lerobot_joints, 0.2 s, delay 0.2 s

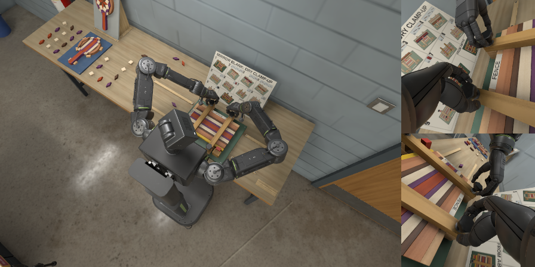R joints 96 42 -107 98 116 -46 -41, 504 -83 107, 0 -1 -100, 11 99 -1, 39, tips 12 14 104, 20 65 105, 5 66 106, -8 34 51, -18 33 46. L joints 114 35 -129 113 70 -31 48, 502 68 105, -2 1 -100, -74 67 2, 39, tips 13 -14 105, 20 -65 106, 5 -66 106, -8 -33 52, -18 -33 46. Torso joints 734. Base. Camera -157 -294 1355, 33 22 -92, 56 -83 0
{"right_j1.pos": 96.0, "right_j2.pos": 41.7, "right_j3.pos": -106.8, "right_j4.pos": 97.7, "right_j5.pos": 116.2, "right_j6.pos": -46.4, "right_j7.pos": -40.6, "right_grip.pos": 48, "right_thumb_x.pos": 11.8, "right_thumb_y.pos": 14.0, "right_thumb_z.pos": 104.5, "right_index_x.pos": 19.9, "right_index_y.pos": 65.1, "right_index_z.pos": 105.4, "right_middle_x.pos": 5.4, "right_middle_y.pos": 65.5, "right_middle_z.pos": 105.7, "right_ring_x.pos": -8.1, "right_ring_y.pos": 33.9, "right_ring_z.pos": 50.7, "right_little_x.pos": -18.3, "right_little_y.pos": 33.4, "right_little_z.pos": 45.8, "left_j1.pos": 113.8, "left_j2.pos": 35.4, "left_j3.pos": -128.9, "left_j4.pos": 113.1, "left_j5.pos": 69.6, "left_j6.pos": -31.1, "left_j7.pos": 48.4, "left_grip.pos": 49, "left_thumb_x.pos": 13.1, "left_thumb_y.pos": -13.5, "left_thumb_z.pos": 104.7, "left_index_x.pos": 19.8, "left_index_y.pos": -65.3, "left_index_z.pos": 106.0, "left_middle_x.pos": 5.0, "left_middle_y.pos": -65.6, "left_middle_z.pos": 105.7, "left_ring_x.pos": -8.2, "left_ring_y.pos": -33.4, "left_ring_z.pos": 52.0, "left_little_x.pos": -18.4, "left_little_y.pos": -33.4, "left_little_z.pos": 46.4, "t1.pos": 733.7, "forward.pos": 0.0, "left.pos": 0.0, "turn_left.pos": 0.0}

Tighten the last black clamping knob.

{"right_j1.pos": 89.2, "right_j2.pos": 34.6, "right_j3.pos": -98.2, "right_j4.pos": 83.1, "right_j5.pos": 126.6, "right_j6.pos": -68.5, "right_j7.pos": -75.7, "right_grip.pos": 34, "right_thumb_x.pos": 13.4, "right_thumb_y.pos": 16.2, "right_thumb_z.pos": 104.5, "right_index_x.pos": 20.0, "right_index_y.pos": 57.4, "right_index_z.pos": 105.5, "right_middle_x.pos": 5.3, "right_middle_y.pos": 57.1, "right_middle_z.pos": 105.7, "right_ring_x.pos": -8.1, "right_ring_y.pos": 33.5, "right_ring_z.pos": 55.3, "right_little_x.pos": -17.5, "right_little_y.pos": 32.9, "right_little_z.pos": 50.0, "left_j1.pos": 107.6, "left_j2.pos": 33.1, "left_j3.pos": -120.1, "left_j4.pos": 117.5, "left_j5.pos": 52.7, "left_j6.pos": -57.7, "left_j7.pos": 88.5, "left_grip.pos": 20, "left_thumb_x.pos": 12.4, "left_thumb_y.pos": -21.6, "left_thumb_z.pos": 103.7, "left_index_x.pos": 20.0, "left_index_y.pos": -59.9, "left_index_z.pos": 105.1, "left_middle_x.pos": 5.0, "left_middle_y.pos": -57.3, "left_middle_z.pos": 104.7, "left_ring_x.pos": -8.2, "left_ring_y.pos": -33.4, "left_ring_z.pos": 55.6, "left_little_x.pos": -17.3, "left_little_y.pos": -33.1, "left_little_z.pos": 49.7, "t1.pos": 736.7, "forward.pos": 0.0, "left.pos": 0.0, "turn_left.pos": 0.0}
